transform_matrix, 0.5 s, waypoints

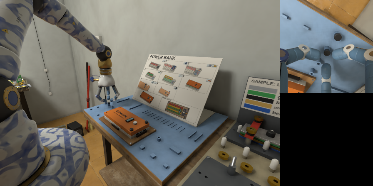R 399 325 898, 0 0 -100, 98 17 0, 23, tips 0 -19 132, 17 10 133, -17 9 132. Base. Camera 197 -349 1184, 48 81 -33, 86 -51 -1
matrix: -0.173 0.985 0.001 0.399 0.985 0.173 0.000 0.325 0.000 0.001 -1.000 0.898; gripper: 0.023; thumb: 0.000 -0.019 0.132; index: 0.017 0.010 0.133; middle: -0.017 0.009 0.132
base: 0.000 0.000 0.000

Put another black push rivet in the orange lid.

matrix: -0.173 0.985 0.001 0.400 0.985 0.173 0.000 0.326 0.000 0.002 -1.000 0.878
